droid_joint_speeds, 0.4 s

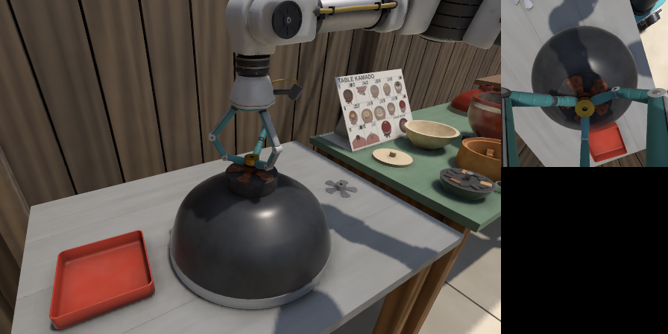R joints 109 -3 -97 76 104 -86 -37, 601 176 188, 0 0 -100, -42 91 0, 24, tips 0 -18 165, 17 9 165, -15 10 165. Torso joints 270. Base. Camera 206 509 487, 67 -56 -49, -64 -77 1

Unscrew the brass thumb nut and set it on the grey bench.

[-0.09, 0.01, 0.11, 0.00, -0.11, -0.09, -2.04, 0.95, 0.000, -0.005, 0.003, 0.001, 0.002, 0.000, -0.001, 0.001, 0.000, 0.002, 0.000, 0.000, 0.000]
